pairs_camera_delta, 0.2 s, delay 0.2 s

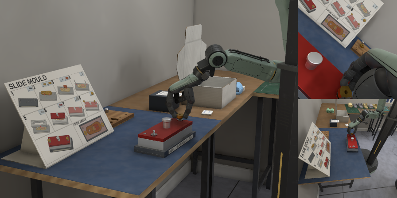R 118 56 1661, -2 97 25, -94 -11 34, 22, tips 18 33 149, 31 73 149, 8 75 150, -14 51 68. Base. Camera 545, 0 -97 -24

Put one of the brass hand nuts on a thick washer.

position x=+0 y=+1 z=+0 rotation rx=+0.1 ry=-0.1 rz=-0.1 grip=+4 thumb thumb_x=+0 thumb_y=-3 thumb_z=+0 index index_x=+0 index_y=+1 index_z=+0 middle middle_x=+0 middle_y=+2 middle_z=+0 ring ring_x=+0 ring_y=-1 ring_z=+1
